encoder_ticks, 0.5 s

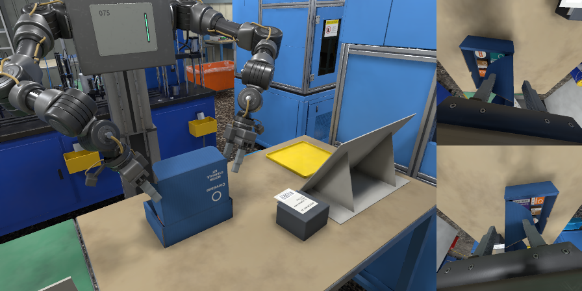R joints 64 17 -68 58 -71 -7 20, 619 -93 190, 4 45 -89, -98 -15 -12, 56. L joints 73 32 -93 79 -52 1 44, 596 161 190, 12 -44 -89, 99 2 12, 56. Torso joints 927. Base. Camera 1286 -211 633, -81 39 -43, 45 89 -4
2780,2245,1277,2711,1245,1973,2274,56,2875,2412,990,2950,1461,2064,2544,56,927,0,0,2048

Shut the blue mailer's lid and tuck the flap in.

2732,2290,1263,2898,1298,1893,2225,45,2859,2427,965,3075,1518,1950,2460,46,927,0,0,2048
